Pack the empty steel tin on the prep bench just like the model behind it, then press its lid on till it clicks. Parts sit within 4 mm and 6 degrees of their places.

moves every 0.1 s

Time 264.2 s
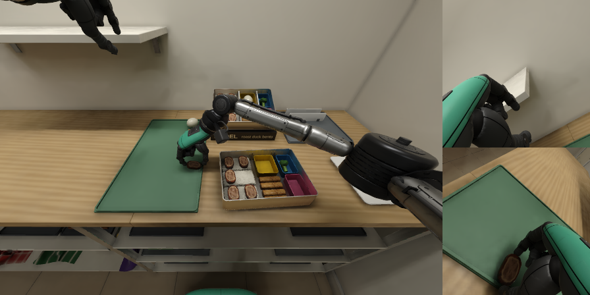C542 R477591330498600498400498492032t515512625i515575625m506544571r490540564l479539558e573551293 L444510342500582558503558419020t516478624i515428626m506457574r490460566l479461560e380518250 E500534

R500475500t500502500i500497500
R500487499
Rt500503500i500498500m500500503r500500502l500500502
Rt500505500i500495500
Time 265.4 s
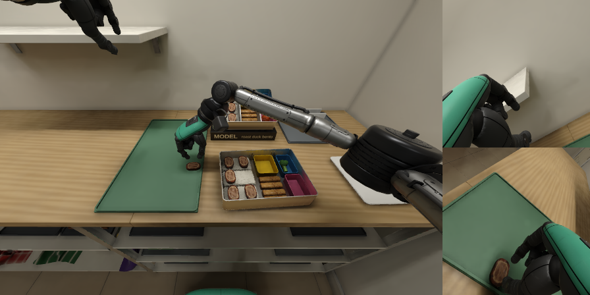C542 R477584330499600498400499493012t515525625i515561626m506544574r490540566l478539560e572548294 L444510342500582558503558419020t516478624i515428626m506457574r490460566l479461560e380518250 E500534

R500488499t500506500i500495500
R499487500t500499500i499508500
R498492501500499500500t500491500i499515500
R497498502500498500500t500485500i499520500
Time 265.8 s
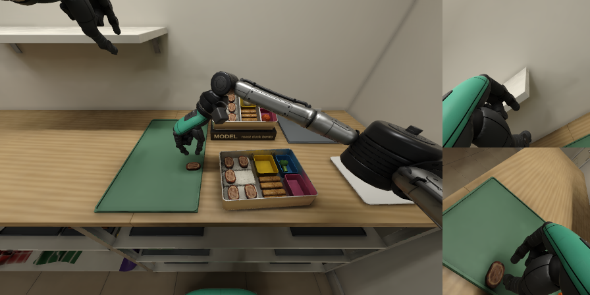C542 R476580330499600498400499493013t515527625i515565626m506544574r490540566l478539560e572546294 L444510342500582558503558419020t516478624i515428626m506457574r490460566l479461560e380518250 E500534

Rt500483500i500519500
Rt500487500i500514500
hold
hold
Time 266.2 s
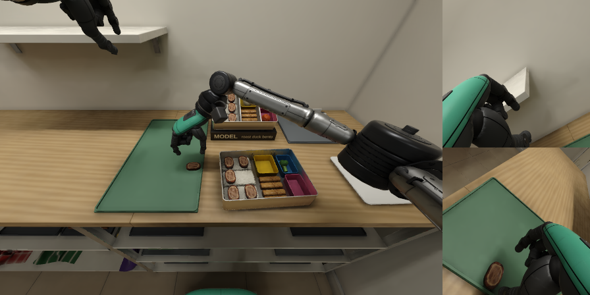C542 R476580331499600498400499491039t515510625i515585626m506544574r490540566l478539560e571546295 L444510342500582558503558419020t516478624i515428626m506457574r490460566l479461560e380518250 E500534

hold
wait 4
R500501500
R502506499
R504512499501500501500
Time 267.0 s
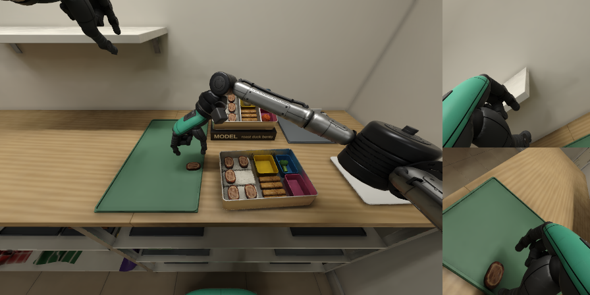C542 R476581331499600498400499491041t515509625i515585626m506544574r490540566l478539560e571547294 L444510342500582558503558419020t516478624i515428626m506457574r490460566l479461560e380518250 E500534

R504518499
R502522499
R500524500
R500524500
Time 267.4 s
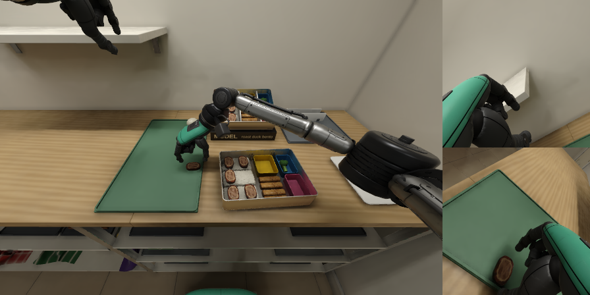C542 R477589330498600499400498491041t515509625i515585626m506544574r490540566l478539560e573551293 L444510342500582558503558419020t516478624i515428626m506457574r490460566l479461560e380518250 E500534

R500519500
R500513500
R500506500
hold
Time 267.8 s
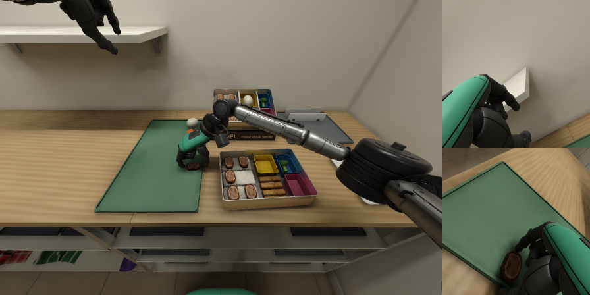C542 R477595331498600499400498491041t515509625i515585626m506544574r490540566l478539560e573554293 L444510342500582558503558419020t516478624i515428626m506457574r490460566l479461560e380518250 E500534

hold
Rt500504500i500496500
hold
hold
Rt500503500i500496500
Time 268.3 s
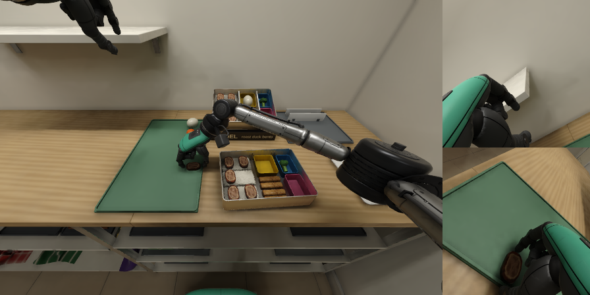C542 R477595330498600499400498491036t515513625i515583626m506544574r490540566l478539560e573554293 L444510342500582558503558419020t516478624i515428626m506457574r490460566l479461560e380518250 E500534

Ri500496500
Rt500503500
Rt500498500i500496500
Ri500496500
Ri500496500
Ri500495500
hold
Ri500495500
Ri501494500
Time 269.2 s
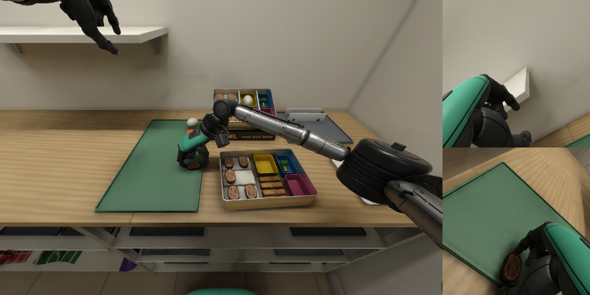C542 R477595330498600499400498491036t515511625i514579626m506544574r490540566l478539560e573554293 L444510342500582558503558419020t516478624i515428626m506457574r490460566l479461560e380518250 E500534

hold
Ri501494500
Rt500502499i500496499
Rm500500498r500500499l500500499
Rt500502500r500500498l500500498
Ri501497500m500500498
hold
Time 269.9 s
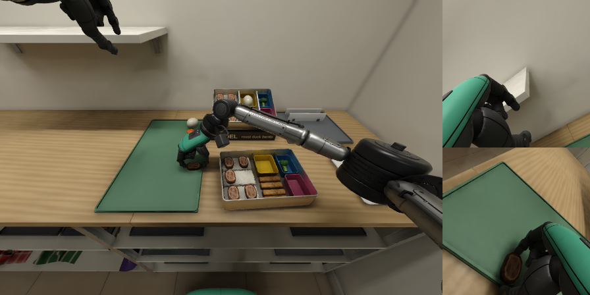C542 R477595330498600499400498491033t515513625i515578625m506544572r490540564l478539558e573554293 L444510342500582558503558419020t516478624i515428626m506457574r490460566l479461560e380518250 E500534

Rm500500499
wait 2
R500494500e501493502
R500488500500500499500
R500478500
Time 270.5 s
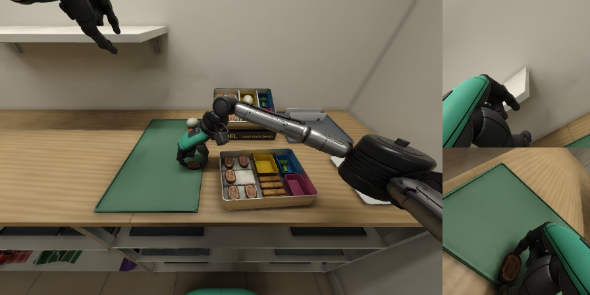C542 R477593330498600499400498492033t515513625i515577625m506544571r490540564l478539558e573552293 L444509342500582558503558418020t516478624i515428626m506457574r490460566l479461560e380518250 E500534

R500473499500500499500
R500476500t500502500i500497500
R500488500
R500496500t500503500i500497500m500500503r500500502l501500502
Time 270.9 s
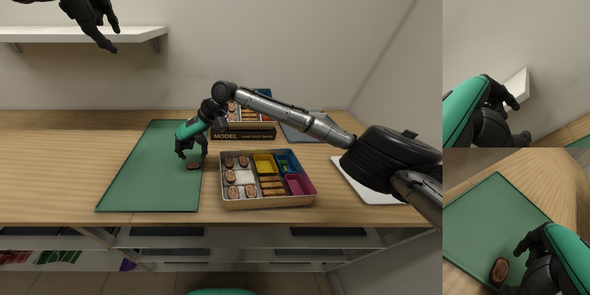C542 R477585331499600499400499492030t515514625i515574625m506544571r490540564l478539558e572548294 L444509342500581558503558419020t516478624i515428626m506457574r490460566l479461560e380518250 E500534

Rt500505500i500495500
R500500500t500505500
Rt500505500i500495500
Rt500505500i500495500
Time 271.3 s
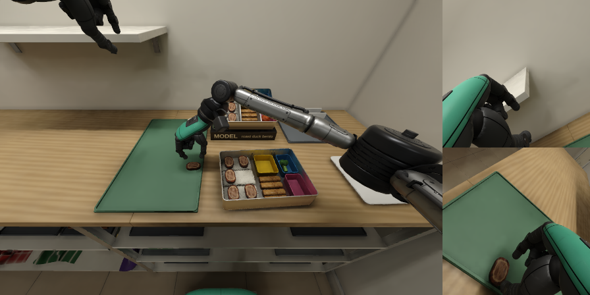C542 R477585330499600499400499492022t515519625i516569625m506544574r490540566l479539559e572548294 L444509342500582558503558419020t516478624i515428626m506457574r490460566l479461560e380518250 E500534

Rt500505500i500495500
Rt500505500i500495500
R500497500t500505500i500495500
R500493500t500506500i500495500
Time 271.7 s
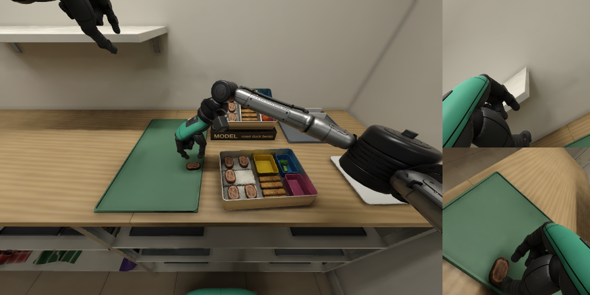C542 R477584330499600499400499491013t515525625i516563626m506544574r490540566l479539560e572548294 L444509342500582558503558419020t516478624i515428626m506457574r490460566l479461560e380518250 E500534

R500489500t500506500i500495500
R500487499t500502500i500499500
R499489500t499494500i499510500
R497495500500499500500t499488500i499517500
